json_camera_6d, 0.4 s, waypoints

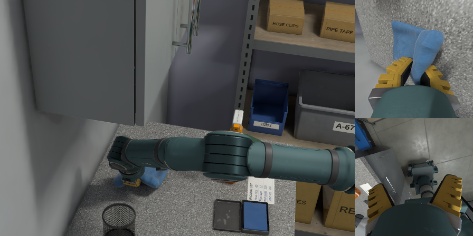R 674 -22 1469, -5 81 59, 95 22 -22, 87. L -116 160 1502, 8 38 92, -25 90 -35, 2. Camera 1058, 5 -81 -59
{"right": {"position": [0.674, -0.022, 1.469], "rotation": [0.308, -0.546, 0.779, 0.950, 0.218, -0.222], "gripper": 0.087}, "left": {"position": [-0.116, 0.160, 1.502], "rotation": [0.966, 0.199, -0.163, -0.245, 0.905, -0.348], "gripper": 0.002}}

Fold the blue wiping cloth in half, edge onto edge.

{"right": {"position": [0.674, -0.023, 1.468], "rotation": [0.308, -0.547, 0.779, 0.950, 0.218, -0.222], "gripper": 0.087}, "left": {"position": [-0.119, 0.175, 1.500], "rotation": [0.966, 0.199, -0.165, -0.246, 0.906, -0.346], "gripper": 0.001}}
